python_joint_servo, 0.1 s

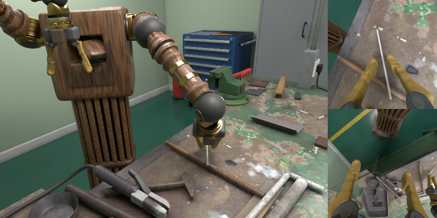R joints 128 13 72 106 124 74 -98, 365 -2 1136, 0 0 -100, 0 100 0, 100. L joints 96 -1 -37 55 23 -79 -38, 465 406 898, -55 12 -83, 22 98 0, 22. Torso joints 457. Camera 1095 242 1304, -91 5 -40, 7 100 -5
right.servo_j([2.238, 0.235, 1.256, 1.857, 2.160, 1.297, -1.708])
right.gripper.move(0.100)
left.servo_j([1.682, -0.023, -0.647, 0.955, 0.395, -1.379, -0.667])
left.gripper.move(0.022)
torso.move(0.457)

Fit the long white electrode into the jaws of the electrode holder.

left.servo_j([1.679, -0.020, -0.647, 0.944, 0.395, -1.383, -0.665])
